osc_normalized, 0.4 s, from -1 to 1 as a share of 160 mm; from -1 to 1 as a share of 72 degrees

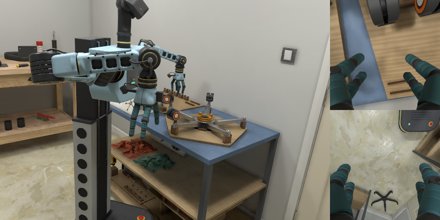R 323 -400 1060, 0 0 -100, 0 100 0, 112, tips 19 -66 131, 19 66 131, -19 66 131, -19 -66 131. L 143 723 908, -1 1 -100, -69 72 1, 68, tips 18 42 131, 19 -42 131, -19 -42 131, -19 42 131. Base. Camera 617 -1201 1398, -26 91 -31, 95 30 7

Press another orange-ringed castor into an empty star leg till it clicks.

[0.005, -0.004, -0.003, 0.000, 0.000, 0.000, -1.00, 0.000, 0.000, 0.000, 0.000, 0.000, 0.000, 0.000, 0.000, 0.000, 0.000, 0.000, 0.000, 0.003, -0.003, 0.002, 0.000, 0.000, 0.000, -0.22, 0.000, 0.000, 0.000, 0.000, 0.000, 0.000, 0.000, 0.000, 0.000, 0.000, 0.000, 0.000, 0.130, -0.103, 0.148]
